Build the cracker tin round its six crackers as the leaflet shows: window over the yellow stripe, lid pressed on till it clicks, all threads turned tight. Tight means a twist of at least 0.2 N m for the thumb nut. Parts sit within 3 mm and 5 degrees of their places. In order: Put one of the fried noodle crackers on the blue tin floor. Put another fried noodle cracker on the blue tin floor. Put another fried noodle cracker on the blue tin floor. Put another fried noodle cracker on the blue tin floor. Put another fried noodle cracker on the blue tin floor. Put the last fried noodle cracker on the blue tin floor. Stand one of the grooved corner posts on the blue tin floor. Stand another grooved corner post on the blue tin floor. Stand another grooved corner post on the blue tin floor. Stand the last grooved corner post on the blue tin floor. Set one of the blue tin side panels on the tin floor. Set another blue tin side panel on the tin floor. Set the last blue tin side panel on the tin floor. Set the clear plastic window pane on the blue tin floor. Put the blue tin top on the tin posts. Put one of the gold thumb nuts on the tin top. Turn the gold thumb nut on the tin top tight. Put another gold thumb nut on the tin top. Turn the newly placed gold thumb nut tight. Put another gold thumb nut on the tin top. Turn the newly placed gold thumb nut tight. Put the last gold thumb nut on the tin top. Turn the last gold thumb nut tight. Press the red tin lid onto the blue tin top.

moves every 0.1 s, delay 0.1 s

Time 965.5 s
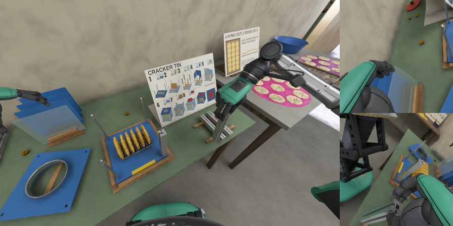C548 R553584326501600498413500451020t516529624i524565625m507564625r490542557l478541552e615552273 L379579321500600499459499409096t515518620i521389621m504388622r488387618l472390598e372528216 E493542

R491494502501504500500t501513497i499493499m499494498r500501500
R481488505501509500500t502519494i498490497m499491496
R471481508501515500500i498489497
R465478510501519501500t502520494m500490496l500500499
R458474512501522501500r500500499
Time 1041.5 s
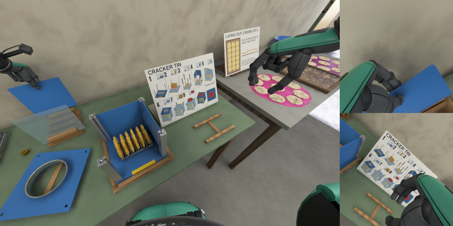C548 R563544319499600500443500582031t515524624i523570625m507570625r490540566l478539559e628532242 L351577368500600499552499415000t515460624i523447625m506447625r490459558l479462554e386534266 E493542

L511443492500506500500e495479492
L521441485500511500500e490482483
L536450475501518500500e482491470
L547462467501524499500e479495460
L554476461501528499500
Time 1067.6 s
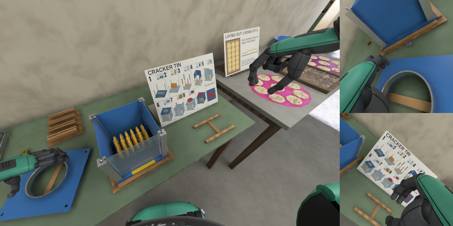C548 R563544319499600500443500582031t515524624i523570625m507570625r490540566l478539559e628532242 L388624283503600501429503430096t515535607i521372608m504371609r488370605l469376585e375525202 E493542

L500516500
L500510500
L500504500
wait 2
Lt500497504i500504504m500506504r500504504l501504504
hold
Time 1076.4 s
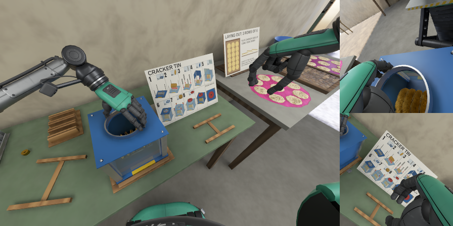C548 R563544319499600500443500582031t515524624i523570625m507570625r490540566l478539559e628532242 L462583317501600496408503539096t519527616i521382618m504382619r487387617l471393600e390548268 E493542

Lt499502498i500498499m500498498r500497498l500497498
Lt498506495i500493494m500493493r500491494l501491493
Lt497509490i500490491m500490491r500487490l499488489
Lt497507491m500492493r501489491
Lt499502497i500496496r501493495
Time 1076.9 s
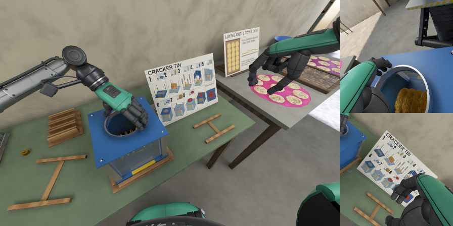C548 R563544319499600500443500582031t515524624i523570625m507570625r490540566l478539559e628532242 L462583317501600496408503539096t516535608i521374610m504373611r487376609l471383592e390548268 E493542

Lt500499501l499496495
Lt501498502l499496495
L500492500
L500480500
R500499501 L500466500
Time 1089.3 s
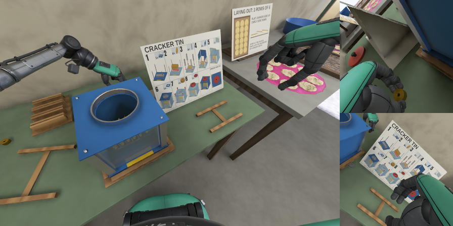C552 R564541313500600499443500582031t515524624i523570625m507570625r490540566l478539559e628520230 L441590365499600499403499474019t515471624i524437626m507436625r490459557l478459551e404536281 E493542

L499429497500494500500e490470495
L498433492499486500500t502491498r499498499e482471486
L496446487500477500500e472476476
R500499499501500500500 L495466482500470499500e467482468
L495484480500465499500
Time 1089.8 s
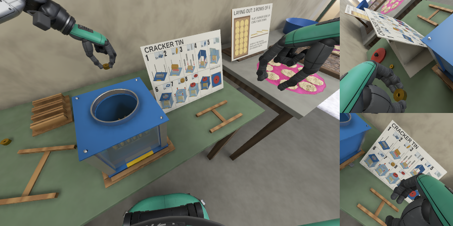C552 R564542313500600500443500582031t515524624i523570625m507570625r490540566l478539559e628520230 L439562361499600500415499448019t515471624i524437626m507436625r490457556l478458551e393523272 E493542

L495493479500464499500
L496496480500464499500
L496496480499464499500
L496496480499464500500
L496497480499464500500
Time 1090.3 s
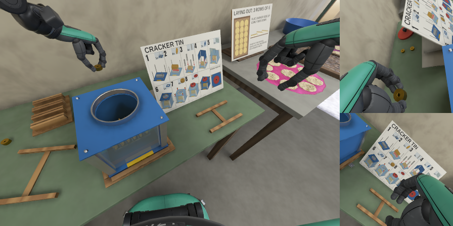C552 R564542313500600500443500582031t515524624i523570625m507570625r490540566l478539559e628520230 L436559350500600500467500406019t515471624i524437626m507436625r490457556l478458551e382520257 E493542

L496497480500464500500
L496496480500464500500e497491493
L495496480499464500500e501489497
L496497480499464500500
L496497480499464500500
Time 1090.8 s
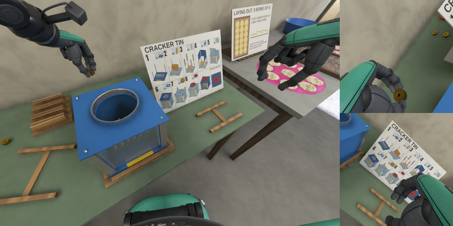C552 R564541312500600500443500582031t515524624i523570625m507570625r490540566l478539559e628520230 L434557341500600501522501403019t515471624i524437625m507436625r490457556l478458551e381516253 E493542

L496497480499464501500
L496497480499464501500
L496497480499464500500e512489515
L496497480499463500500e512489515
L496496480498463500500e513490516
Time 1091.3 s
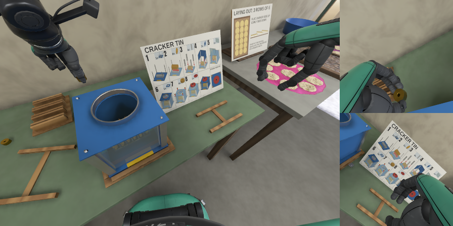C552 R564542313500600500443500582031t515524624i523570625m507570625r490540566l478539559e628520230 L432556332500600502575501434019t515471624i524437625m507436625r490457556l478458551e385512258 E493542

L496498480498464500500e514484513
L496497481498464500500e516474509
L496498481498465500500e516472506
L497501481498467500500e515476505
L498508485498475500500e513481504
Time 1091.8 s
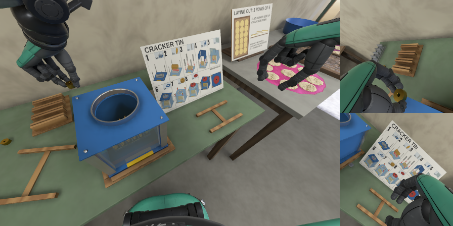C552 R564541312500600500443500582031t515524624i523570625m507570625r490540566l478539559e628520230 L429556321499600501600501494019t515471624i524437625m507436625r490457556l478458551e391502262 E493542

L499517492499486500500e509488503
L500518497499494500500e505495503
L500511499e503498502
hold
hold
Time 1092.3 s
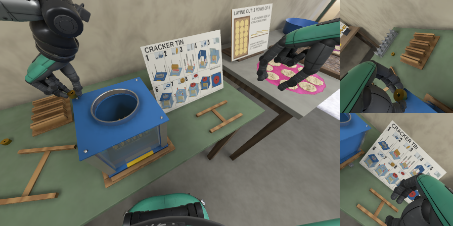C552 R564541312500600500443500582031t515524624i523570625m507570625r490540566l478539559e628520230 L429561320499600500600501502019t515471624i524437625m507436625r490457556l478458551e394498263 E493542

hold
L500500500
L501501501499500500500
L501502501
L501502501498500500500
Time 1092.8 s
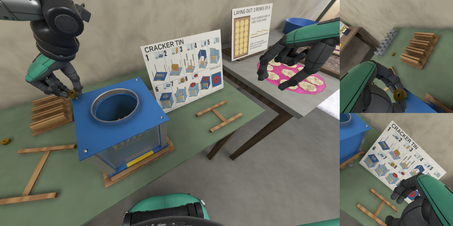C552 R564541312500600500443500582031t515524624i523570625m507570625r490540566l478539559e628520230 L429562320499600499600501502019t515471624i524437625m507436625r490457556l478458551e394498263 E493542

L501503500
L501503500
L500504499
L500504499500502500500
L500503499501512500500
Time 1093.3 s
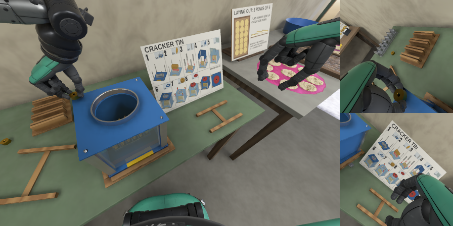C552 R564541312500600500443500582031t515524624i523570625m507570625r490540566l478539559e628520230 L429563320499600498600501501019t515471624i524437625m507436625r490457556l478458551e395499264 E493542

L500501500501524500500
L500500500500535500500
L500500500500539500500e480505474
L500498500501527500500
L500496500501512500500
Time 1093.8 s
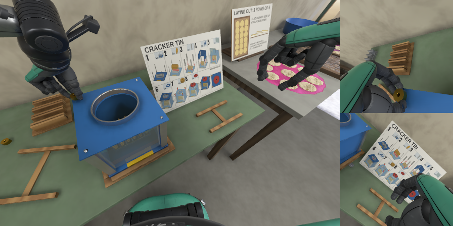C552 R564542313499600500443500582031t515524624i523570625m507570625r490540566l478539559e628520230 L429564320498600499588501453020t516471624i524437626m506436625r490457556l478458551e387501255 E493542

Lt500490497m500502499
hold
hold
hold
L499499500t500492498i500504499
L499500500t500497500i500501500m500501500
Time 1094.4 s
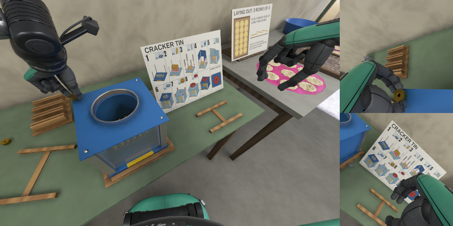C552 R564542313500600500443500582031t515524624i523570625m507570625r490540566l478539559e628520230 L429563320498600500587501451021t516472625i524437626m507436625r490457556l478458551e386501254 E493542

L499501500t500501500i500499500m500499500
L499501500501500499500t500501500i500498500m500498500
L498502500t500501500i500498500m500497500
Lt500502500i500497500m500497500
Lt500504500i500494500m500496500r500501501l500501501
Lt500504499i500495500r500501502
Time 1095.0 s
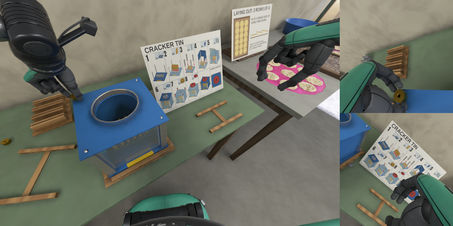C552 R564542313500600500443500582031t515524624i523570625m507570625r490540566l478539559e628520230 L429564320499600500587501451030t515476625i524431626m507431625r490458556l478459551e386502254 E493542

Lr500502506l501502505
Lt499500500m500499500r500501504l501501503
Lr500501506l501501506
Lt500499500r500501504l501502500
L500500500
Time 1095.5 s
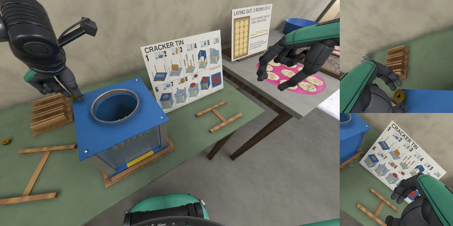C552 R564542313500600500443500582031t515524624i523570625m507570625r490540566l478539559e628520230 L429564320499600500587501451032t515477624i524429626m507430625r490460563l479461557e386502254 E493542

hold
hold
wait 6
L496500501
L492500502
L489500499
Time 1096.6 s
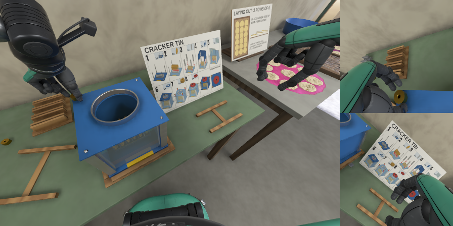C552 R564542313500600500443500582031t515524624i523570625m507570625r490540566l478539559e628520230 L427564320499600500587501451034t515479624i524429626m507430625r490460564l479462555e385503253 E493542

L488500495
L487501495
L485501499
L486500505
L489500510
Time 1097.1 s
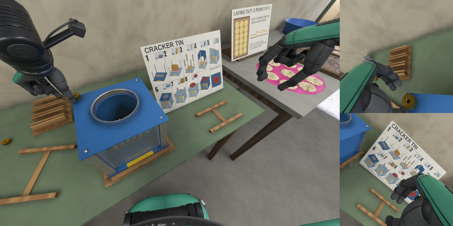C552 R564542313500600500443500582031t515524624i523570625m507570625r490540566l478539559e628520230 L421564320499600500587501451036t513480624i524429626m507430625r490460564l479462555e382506249 E493542

L495500513
L500500515
L506500514
L511500513e510491513
L515500508
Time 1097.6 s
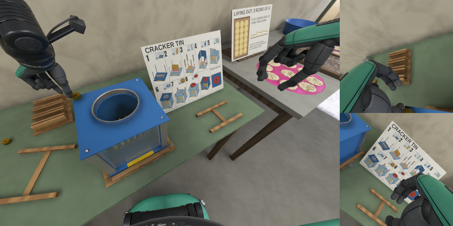C552 R564542313500600500443500582031t515524624i523570625m507570625r490540566l478539559e628520230 L421564326499600500587501451026t511471623i524429626m507430625r490460564l479462555e385504252 E493542

L517500502
L516501494
L512501488
L507501484
L501501483
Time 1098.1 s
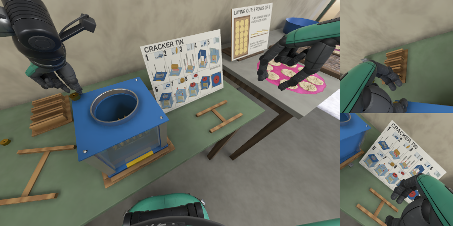C552 R564541312499600500443500582031t515524624i523570625m507570625r490540566l478539559e628520229 L427564324499600501587501451028t521473623i524429626m507430625r490460564l479462555e386502254 E493542

L495501484
L489500486
L485500491t494497500
L484501498
L486501505
